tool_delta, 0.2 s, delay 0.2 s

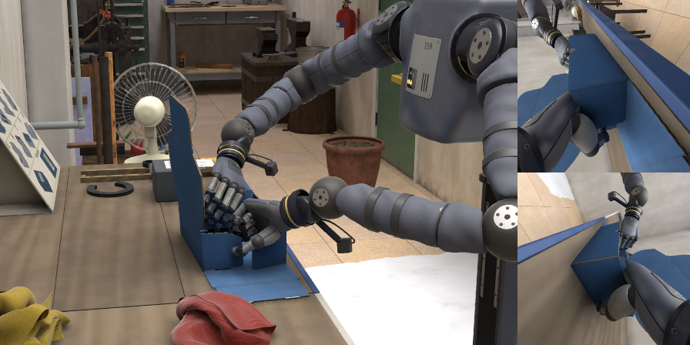R -94 527 1689, -49 80 -34, 36 -17 -92, 22, tips 14 30 123, 21 68 125, 4 66 124, -13 66 122, -28 68 109. L -54 519 1469, -79 58 -20, 27 3 -96, 0, tips 14 -36 107, 20 -49 107, 7 -47 61, -10 -43 56, -22 -42 51. Base. Camera 1372, 0 24 97, 100 0 0

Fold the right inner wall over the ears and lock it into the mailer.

R509494518499500499481t503517495i500490498m500495499r500499500l500498500 L506501507500501500500t511469470i505518487m500501502r500500500l500500500 B500500500
